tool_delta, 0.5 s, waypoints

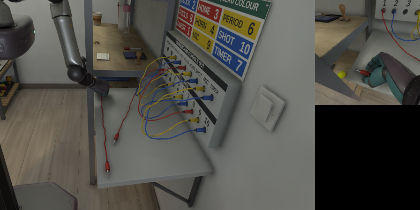R -230 592 1080, -15 82 55, 97 0 25, 12, tips 15 27 124, 15 66 126, 7 43 74, -10 40 66, -21 39 59. Base. Camera 607, 7 51 86, 99 -13 0

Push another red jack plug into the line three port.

R499499502500500500491t499505500i500492500m500500500r500500499l500500499 B500500500
